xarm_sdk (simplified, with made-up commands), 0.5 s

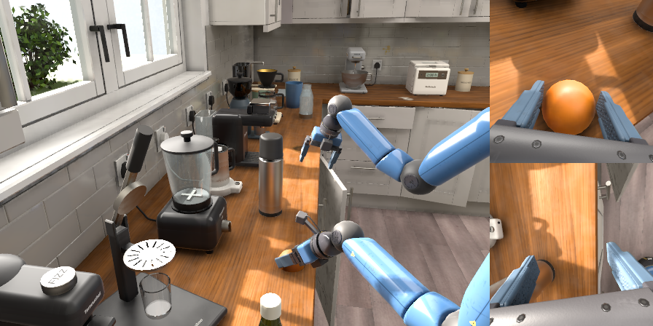R 636 -418 167, 34 -13 -93, -86 -45 -26, 94. L 563 -49 25, 73 -22 -64, -29 -96 0, 73. Camera 213 767 671, 48 -79 -38, -86 -51 -2
right.set_servo_cartesian([636.2, -418.5, 167.0, -164.7, -15.1, -66.5])
right.set_gripper_position(850)
left.set_servo_cartesian([563.1, -49.1, 25.4, 179.9, -49.9, -16.4])
left.set_gripper_position(661)

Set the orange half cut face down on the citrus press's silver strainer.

right.set_servo_cartesian([636.2, -418.4, 167.0, -164.7, -15.1, -66.5])
left.set_servo_cartesian([569.6, -32.9, 88.5, 179.9, -49.9, -13.5])
left.set_gripper_position(633)
